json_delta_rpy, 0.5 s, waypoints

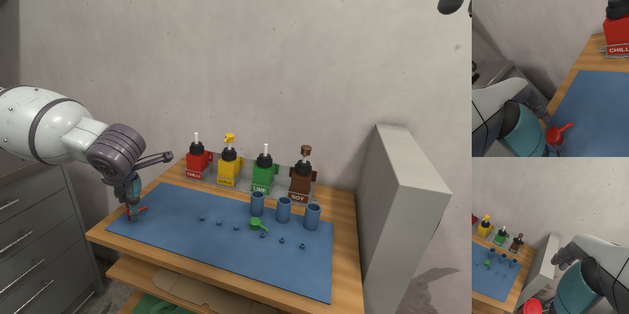R 521 -330 509, 0 0 -100, 100 0 0, 119, tips 21 -14 152, 30 130 154, 6 130 155. L 623 225 38, 0 0 -100, -48 -88 0, 24, tips 21 -27 153, 22 -89 155, 9 -54 93. Camera 255 -270 472, 80 40 -44, 46 -89 2

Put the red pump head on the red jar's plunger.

{"right": {"position": {"x": 0.0, "y": 0.1, "z": 0.1}, "rotation": {"roll": 0.1, "pitch": 0.0, "yaw": 0.0}, "thumb": {"thumb_x": -0.1, "thumb_y": 0.1, "thumb_z": 0.0}, "index": {"index_x": 0.0, "index_y": -0.1, "index_z": 0.0}}, "left": {"position": {"x": 0.2, "y": 1.0, "z": -11.0}, "rotation": {"roll": -0.1, "pitch": -0.1, "yaw": 0.0}, "grip": 0.18, "thumb": {"thumb_x": 0.1, "thumb_y": -3.9, "thumb_z": 0.0}, "index": {"index_x": 0.0, "index_y": 2.7, "index_z": -0.1}, "middle": {"middle_x": 0.0, "middle_y": 0.1, "middle_z": 0.5}}}
